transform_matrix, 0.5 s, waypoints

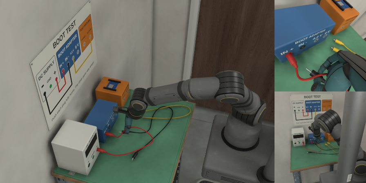R 496 145 47, 10 45 -89, 31 -86 -40, 2, tips 14 29 92, 16 49 92, 5 38 53. Base. Camera 159 953 1061, 25 -70 -67, -95 -32 -1
matrix: 0.945 0.313 0.097 0.496 0.238 -0.860 0.452 0.145 0.225 -0.404 -0.887 0.047; gripper: 0.002; thumb: 0.014 0.029 0.092; index: 0.016 0.049 0.092; middle: 0.005 0.038 0.053
base: 0.000 0.000 0.000

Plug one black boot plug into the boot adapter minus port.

matrix: 0.982 0.083 0.170 0.513 -0.014 -0.863 0.505 0.132 0.189 -0.499 -0.846 0.033; gripper: 0.000; thumb: 0.018 0.054 0.073; index: 0.020 0.027 0.075
